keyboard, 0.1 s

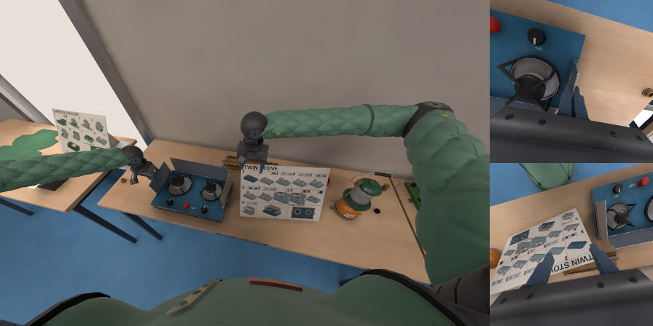R 30 521 426, 0 100 0, -98 0 22, 70. L -478 715 499, 2 100 9, -98 1 21, 2. Base. Head -4 49. Camera 861, 0 76 66, 100 0 0

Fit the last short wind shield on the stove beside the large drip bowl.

L> f1 w1 k1 x2
